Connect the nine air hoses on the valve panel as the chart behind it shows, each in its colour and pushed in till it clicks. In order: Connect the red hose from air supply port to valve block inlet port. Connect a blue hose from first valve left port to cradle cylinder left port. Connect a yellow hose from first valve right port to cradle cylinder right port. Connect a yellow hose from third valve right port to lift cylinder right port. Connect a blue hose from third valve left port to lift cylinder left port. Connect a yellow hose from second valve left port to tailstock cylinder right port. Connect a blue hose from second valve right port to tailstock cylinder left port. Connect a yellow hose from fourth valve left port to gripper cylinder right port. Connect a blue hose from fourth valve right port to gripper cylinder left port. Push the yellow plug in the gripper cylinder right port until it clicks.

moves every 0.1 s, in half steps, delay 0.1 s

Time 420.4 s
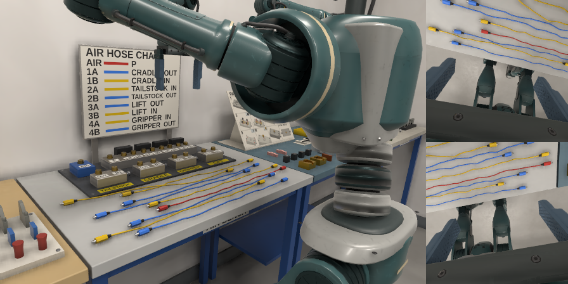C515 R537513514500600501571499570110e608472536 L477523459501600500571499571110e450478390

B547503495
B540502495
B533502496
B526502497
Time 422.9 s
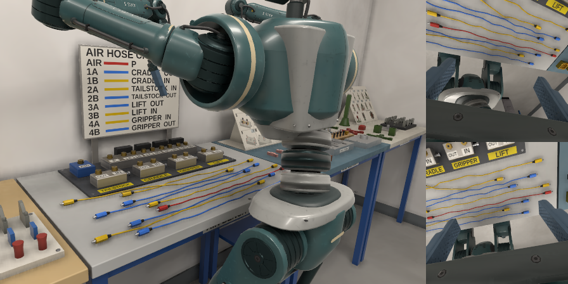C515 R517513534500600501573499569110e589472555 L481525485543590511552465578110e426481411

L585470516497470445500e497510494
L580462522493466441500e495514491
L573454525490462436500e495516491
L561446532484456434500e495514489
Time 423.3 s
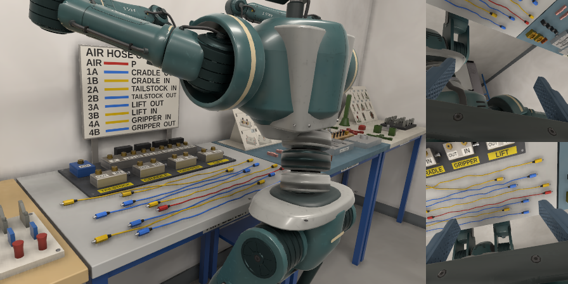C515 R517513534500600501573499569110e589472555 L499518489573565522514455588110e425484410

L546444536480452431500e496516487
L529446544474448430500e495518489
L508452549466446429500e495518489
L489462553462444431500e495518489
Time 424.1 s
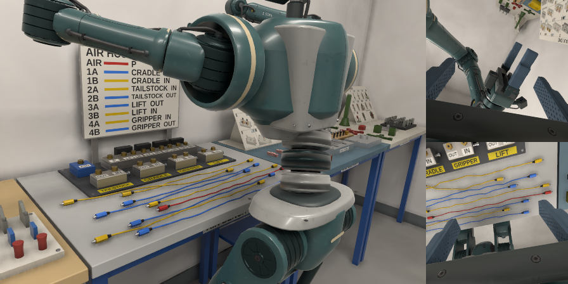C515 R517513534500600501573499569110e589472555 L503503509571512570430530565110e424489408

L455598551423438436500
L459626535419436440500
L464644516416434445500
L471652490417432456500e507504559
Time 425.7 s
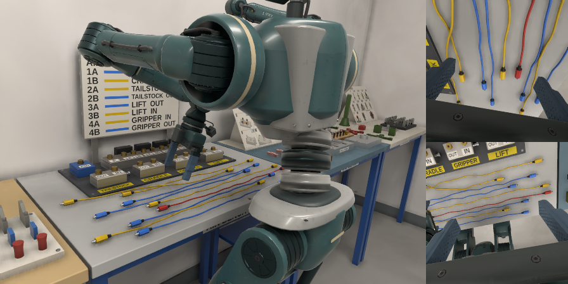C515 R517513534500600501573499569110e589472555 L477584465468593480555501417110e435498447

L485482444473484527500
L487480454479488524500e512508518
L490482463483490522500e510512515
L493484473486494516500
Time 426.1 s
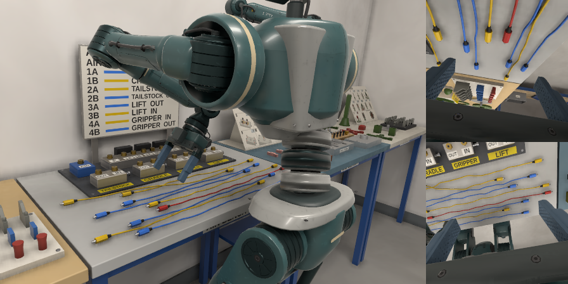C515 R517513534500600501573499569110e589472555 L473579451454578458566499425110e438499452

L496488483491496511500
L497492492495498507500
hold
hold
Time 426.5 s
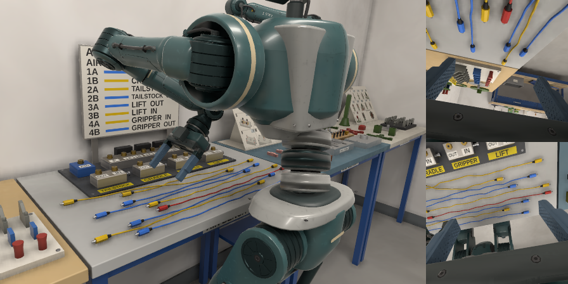C515 R517513534500600501573499569110e589472555 L472577447448570451569500427110e439500454

hold
R498502498
R497504494496502501500
R494506487492504503500
R490510483489506505500
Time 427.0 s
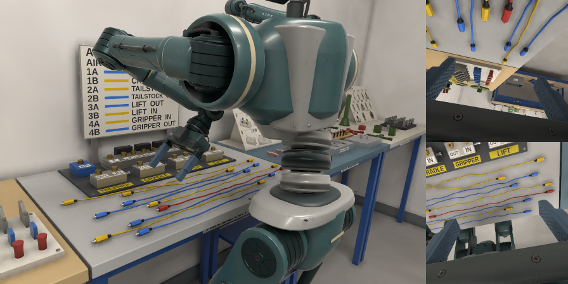C515 R516514533499600498574502567110e589472555 L472577447448569451569500427110e440500454

R487514474485508506500e502502500
R484516466481510508500e504500500
R481514459477514507500e502504502
R477516455471518509500e502508502
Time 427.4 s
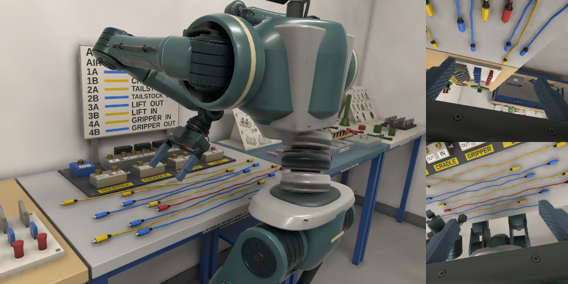C515 R513517527494599487578513562110e589473555 L472577447448569451569500427110e440500454

R474516448467520508500e501510504
R471510444463524508500e501514506
R467506442459528507500e503510504
R465502441455534507500e505512505
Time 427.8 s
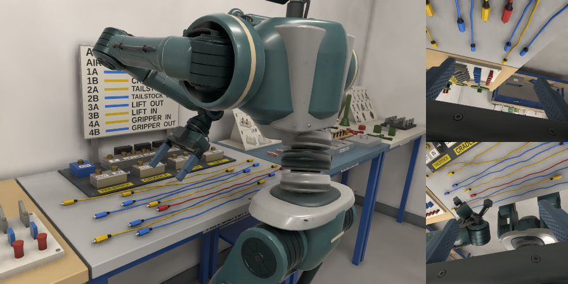C515 R507520515483591463585532541110e589475556 L472577447448569451569500427110e440500454

R463496443451538504500e505514505
R458492449447542502500e505518507
R453486456446548499500e507518507
R450482464442552497500e505516505
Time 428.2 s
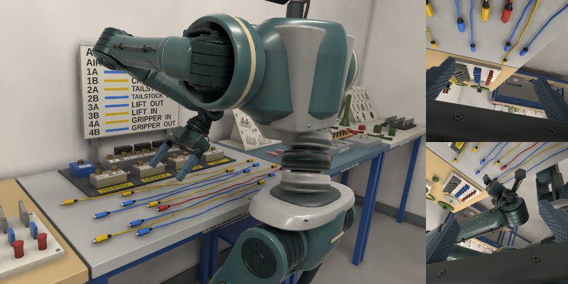C515 R498519503466572440590543500110e589477557 L472577447448569451569500427110e440500454

R448482478438556492500e505516505
R444484493437560488500e503516504
R444488509435562486500e505518505
R446496528434566482500
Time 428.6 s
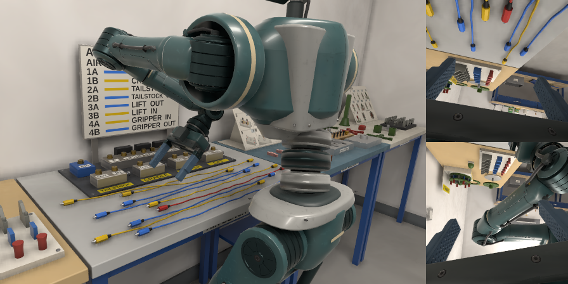C515 R484515500437541434577519439110e590481558 L472577447448569451569500427110e440500454

R448506546434570478500
R456522563436572476500
R466538576439574474500
R479554586439576470500
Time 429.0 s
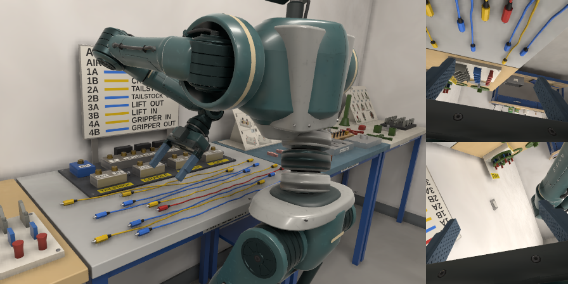C515 R475518511415527455539476411110e592485559 L472577447448569451569500427110e440500454

R495572592441578469500
R515588594446578467500e506520503
R537600593452580466500
R558608586456580464500
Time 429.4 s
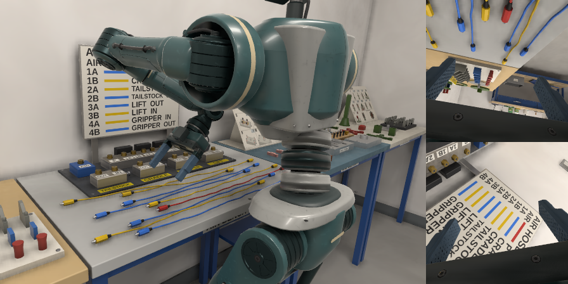C515 R478538534409540502469433432110e594490560 L472577447448569451569500427110e440500454

R577610578462578463500
R596610568468576462500e502512500
R614604556475576461500e504508502
R626594544481572461500e502512500
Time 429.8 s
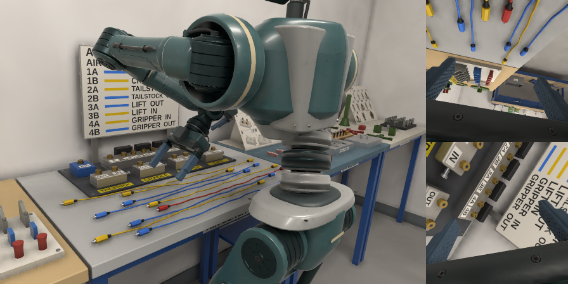C515 R499562549436568535424436484110e596493560 L472577447448569451569500427110e440500454

R634582528485568460500e502514500
R639568519491564459500e500514500
R638552511495558459500e502508500
R635538502499552462500e502506500
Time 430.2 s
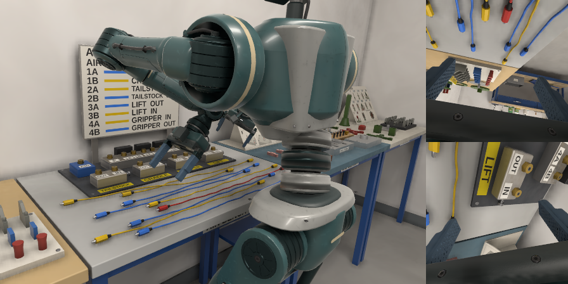C515 R525577553475584548413459526110e597496560 L472577447448569451569500427110e440500454

R627522495503546462500e500508500
R618510492507540463500
R606502491508534465500
R594494489508530469500
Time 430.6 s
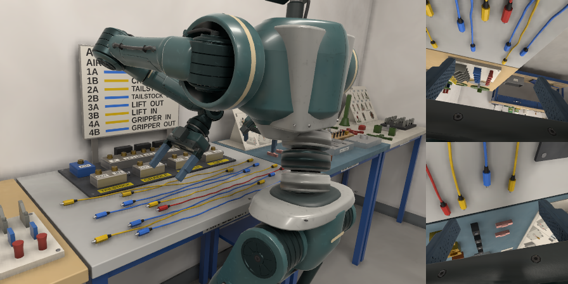C515 R553581551516584551418482555110e598498560 L472577447448569451569500427110e440500454

R582488490508524471500
R570484490507520473500
R556484491507516479500
R543486491506512483500
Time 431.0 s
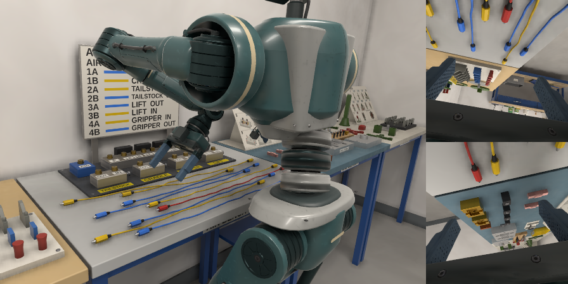C515 R572578548544575550428496569110e600500560 L472577447448569451569500427110e440500454

R533490494506508487500
R523492497503506490500
R512494497
hold
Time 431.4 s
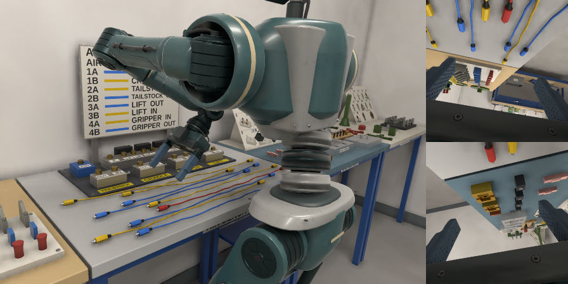C515 R577577547552570549431500573110e600500560 L472577447448569451569500427110e440500454

hold
R498502502502500498484 L500502500500500500484
R495508505 L498506498498500502500
R493516507502500496460 L498516498496500503460
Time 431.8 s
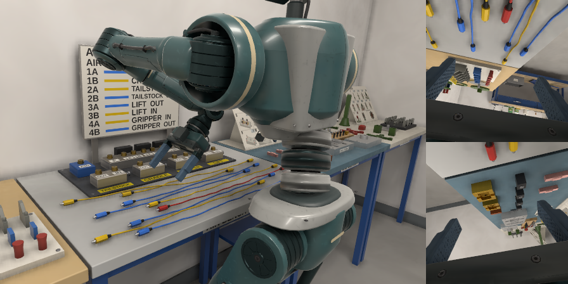C515 R577577547553569550431500573102e599501560 L472577447448569450569500427105e440500454

R496534503509498491460 L498534498493500507460
R500550500514498488460 L497550496489498511460
R502552498512498487460 L497552496488498513460
R502544500511500489460 L498546498491500511460
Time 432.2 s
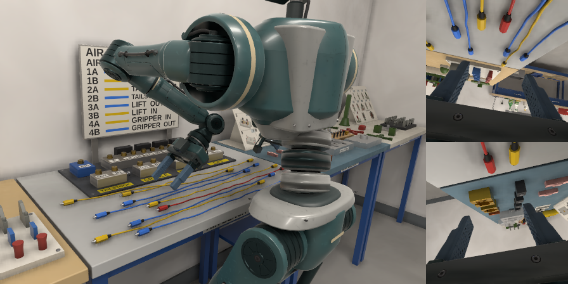C515 R576585547557561555431500572066e589506562 L471585446444562445569500428069e443507458

R500532500507500493462e464528498 L498534498495500505460
R500520500e480512498 L498520500498500502468
R500508500 L500508500
hold
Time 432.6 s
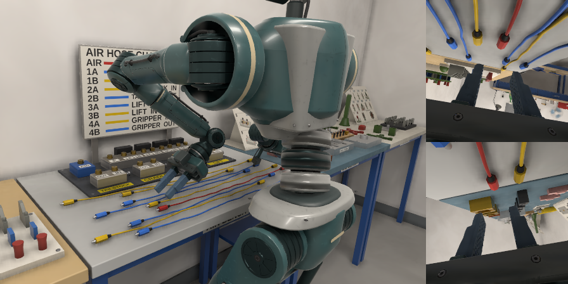C515 R577592548560556557431500572030e581513561 L471592446441557443569500428033e446514461

hold
hold
R498512500 L500512500
R496526501 L500524502
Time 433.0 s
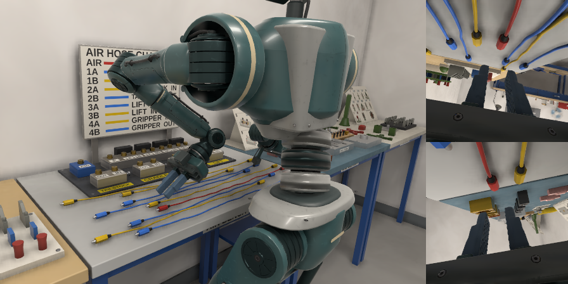C515 R576592548559557557431500572024e581513561 L471592446441557443569500428024e446514461

R494532503500502500500 L498532502500502500500
R496532503 L498534502
R498530502 L500530500
R500526500 L500524502
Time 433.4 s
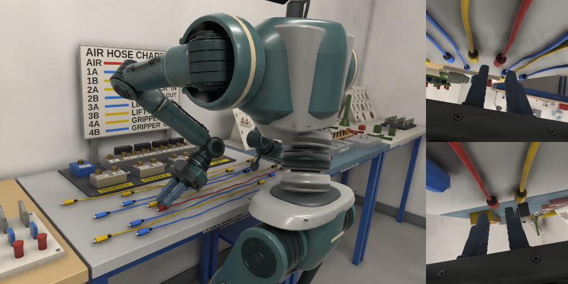C515 R575600548560557556431500573024e578518560 L470600446440557444569500427024e448520461

R500518500 L500518500
R500512500 L500510500
L500504500
hold
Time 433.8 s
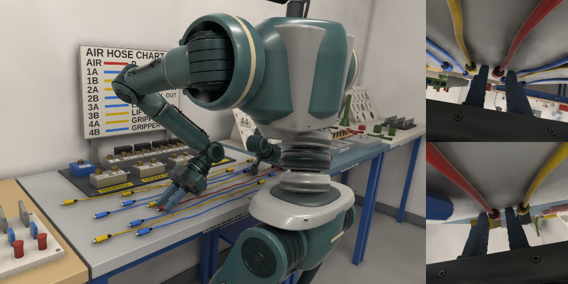C515 R575602548560556557431500573023e577520560 L470602446440557444569500427024e449521461

R500504500498500500477 L500502502500500500476
hold
L500502502
hold
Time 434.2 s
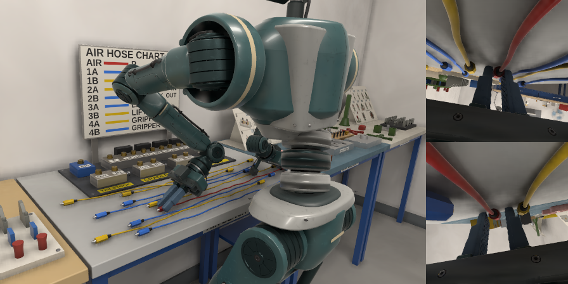C515 R575602548560556557431500573023e577520560 L471602446440557443569500427013e449522461

hold
hold
hold
hold
R500490498 L498488504
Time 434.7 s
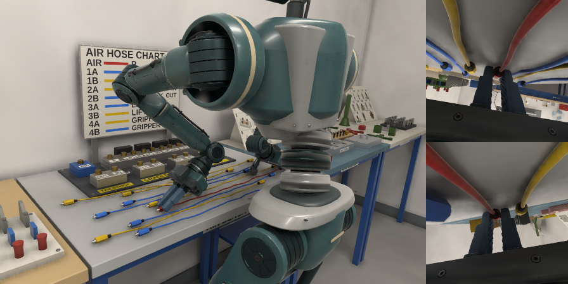C515 R575602548560556557431500573012e577520560 L471602446440557443569500427012e449522461

R496472500498502502500 L493470505502500498500
R482450500497506512500 L489450509509498493500
R466436496494510519500 L482436514517496490500
R451434492493512525500e529444508 L474434519524494487500
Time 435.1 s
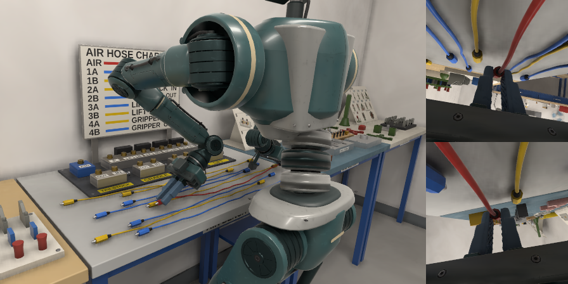C515 R573596548559560555433499574012e580515561 L469596447442560445569500428012e445516459

R437438490492514529500e522450505 L467438522524492483500
R425442489490516529500e510456503 L461440525524494483500
R417446486490514529500 L456444527524494485500
R411450483493512527500 L454450529524494485500
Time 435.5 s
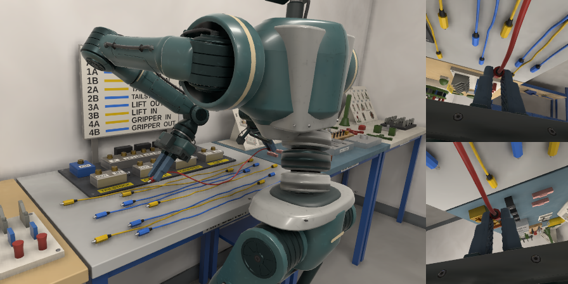C515 R560582546550574545442490581012e585504562 L462582452453576455573504432012e434498446

R409456483493512525500 L450456530522494487500
R405460482493512525500 L448458532522494489500
R403464482493512525500 L448462532522494489500
R401466482493512523500e453480492 L448466530520496488500e490478432
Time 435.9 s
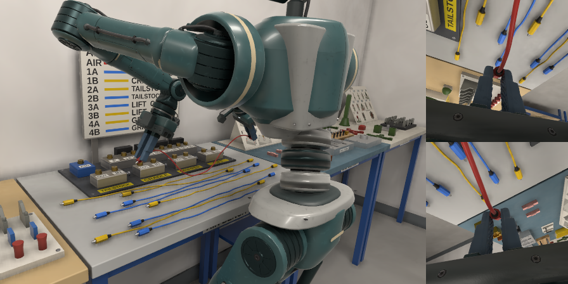C515 R539571543537586536453484587012e579499562 L452572459465588467577507436012e427489428

R401470482493510523500e451480490 L446468530520496488500
R399472482493510521500 L446470532520496488500
R399474482493510521500 L446472532520496488500
R399478482493510523500 L446476532518496488500
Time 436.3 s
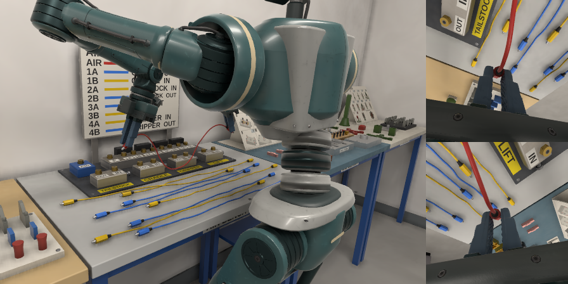C515 R517564539524593529464481591012e567495560 L440564466475595480580509440012e425486414

R399482482493510523500 L446478532518494488500
R398484479493510521500 L446480534520494488500
R396484479495510522500e444498477 L446482532519496490500e499504478
R396486481495510524500e447498475 L446486532519496490500e500502486
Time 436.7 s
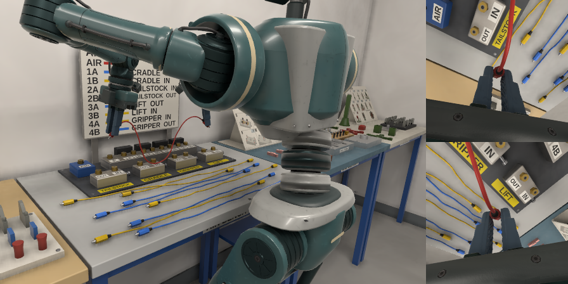C515 R492559534509597522476481595012e552495555 L427559474486599494583509445012e424488405

R396490481493510523500e449504474 L446486534520494488500
R396494481493510523500e449512472 L446490534520494488500
R394496481495510526500e451512470 L446492534522496489500
R394500481495512526500e450514466 L447496534522496487500
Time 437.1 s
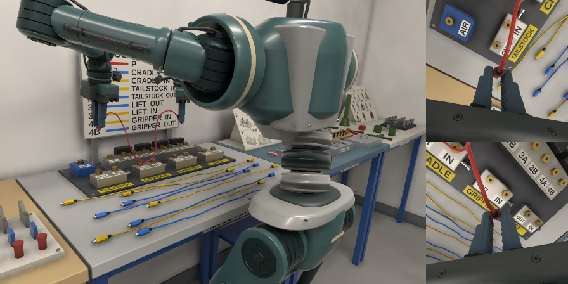C515 R471557531496598517485482597012e543496550 L416557481494600506586508450012e424489404

R394502481493512527500e450518464 L447500536522494487500
R394508481492512529500e452518462 L447506536524494487500
R393512483492514529500 L449510536526494485500
R397518483492514531500 L453514537526492483500
